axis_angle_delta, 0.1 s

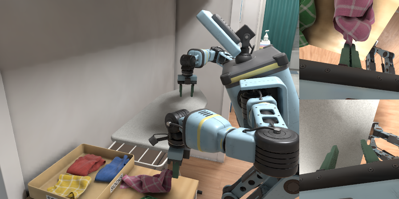R 391 -251 1012, 0 0 -100, -97 -26 0, 55. L 314 426 929, 2 0 -100, 5 -100 0, 2. Base. Camera 179 1155 1466, 29 -90 -33, -95 -30 -1

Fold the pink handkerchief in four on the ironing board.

right position: 0.0 0.0 0.0
left position: 0.3 -0.1 2.2; rotation: -0.31 0.95 -0.01 0.1; gripper: 0.0
base: 0.0 0.0 0.0
